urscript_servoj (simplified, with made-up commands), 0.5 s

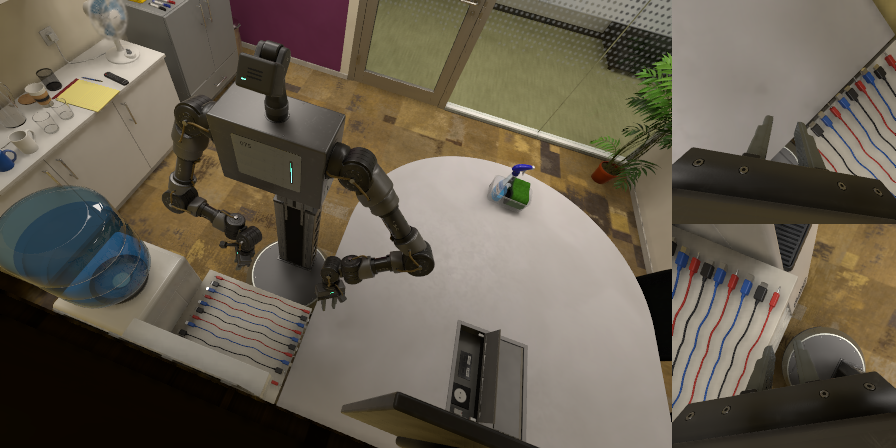R joints 17 21 -90 106 17 -101 125, 266 -122 835, 24 -27 -93, -80 -59 -3, 27. L joints 14 52 -76 119 -9 -74 123, 306 306 861, 36 15 -92, 56 -82 8, 31. Torso joints 942. Base. Camera 702 331 2128, -52 -8 -85, -33 94 11
right: servoj([0.3052, 0.3686, -1.5765, 1.8478, 0.2895, -1.7637, 2.1822])
right: rq_move(193)
left: servoj([0.2464, 0.9152, -1.3266, 2.0724, -0.1605, -1.2994, 2.1535])
left: rq_move(183)
set_torso([0.942])
set_base([0.000, 0.000, 0.0000])

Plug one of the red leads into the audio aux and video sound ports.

right: servoj([0.2857, 0.3086, -1.4214, 1.6579, 0.3990, -1.8280, 2.2460])
right: rq_move(205)
left: servoj([0.2718, 0.6357, -1.4233, 1.9348, 0.0487, -1.6204, 2.2665])
left: rq_move(207)
set_base([0.000, 0.000, -0.0006])
